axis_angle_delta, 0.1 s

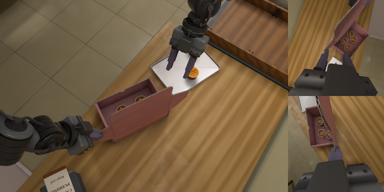R 476 -167 989, 1 49 -87, 100 -2 0, 2. L 432 138 1062, 30 -41 -86, -87 -50 -6, 47. Base. Camera 708 -153 1721, -34 22 -91, 49 87 2

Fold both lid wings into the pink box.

right position: 0.0 0.0 0.0; rotation: 0.94 0.29 0.19 0.1; gripper: 0.5
left position: 0.9 1.7 0.9; rotation: -0.07 -0.08 -0.99 9.1; gripper: 4.4
base: 0.0 0.0 0.0
